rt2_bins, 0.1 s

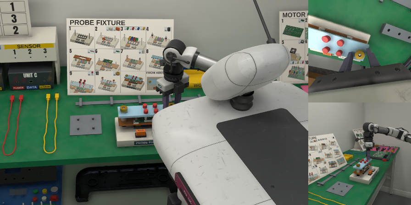R 681 -64 109, 0 0 -100, 26 -97 0, 41. Camera -642 568 1205, 74 -32 -60, -37 -93 3

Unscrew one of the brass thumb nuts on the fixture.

0 128 128 128 128 128 126 166
